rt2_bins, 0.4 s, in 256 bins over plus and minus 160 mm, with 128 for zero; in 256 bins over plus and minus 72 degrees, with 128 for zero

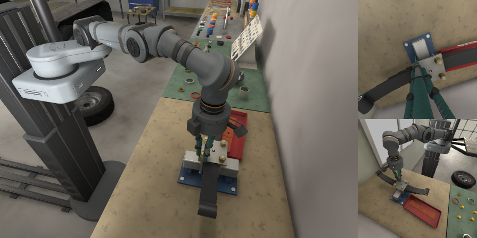R 640 -145 161, 0 0 -100, -36 93 0, 18. Base. Camera 633 -539 669, -14 72 -68, 98 21 2

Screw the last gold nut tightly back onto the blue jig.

0 128 128 128 128 128 99 199 128 128 128
